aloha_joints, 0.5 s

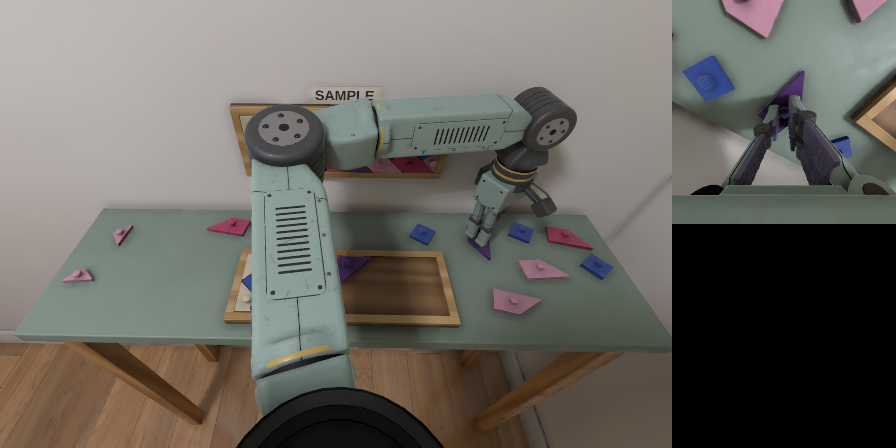R joints -18 101 89 98 79 90 64, 666 -276 26, 0 0 -100, -58 82 0, 11. Torso joints 582. Base. Camera 235 2 510, 67 2 -74, 3 -100 0
[-0.309, 1.758, 1.551, 1.717, 1.382, 1.563, 1.119, 0.09, 0.582, 0.000, 0.000, 0.000]

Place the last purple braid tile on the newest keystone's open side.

[-0.373, 1.807, 1.494, 1.776, 1.324, 1.596, 1.035, 0.00, 0.582, 0.000, 0.000, 0.000]
